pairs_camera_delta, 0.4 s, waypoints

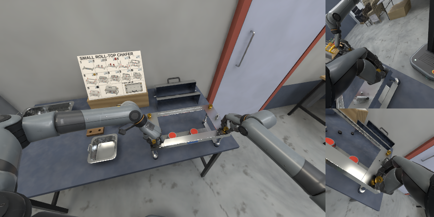R 356 112 718, -1 70 72, -21 -70 68, 16, tips 13 30 123, 25 62 124, 6 63 124, -14 42 57. L -49 176 653, -1 70 72, -95 -22 21, 8, tips 20 -36 122, 24 -55 122, 6 -66 125, -14 -43 56. Base. Camera 778, 0 -70 -71

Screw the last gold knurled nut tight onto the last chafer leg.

R: position x=+2 y=+0 z=+2 rotation rx=+0.0 ry=+3.3 rz=+3.4 grip=-15 thumb thumb_x=+11 thumb_y=+28 thumb_z=-11 index index_x=-1 index_y=-12 index_z=-5 middle middle_x=+0 middle_y=-15 middle_z=-7 ring ring_x=+0 ring_y=-1 ring_z=+1 | L: position x=+1 y=-1 z=+2 rotation rx=+0.0 ry=-0.1 rz=+0.1 grip=-8 thumb thumb_x=-2 thumb_y=-18 thumb_z=-7 index index_x=-1 index_y=+5 index_z=-2 middle middle_x=+0 middle_y=+13 middle_z=-5 ring ring_x=+0 ring_y=+0 ring_z=+0
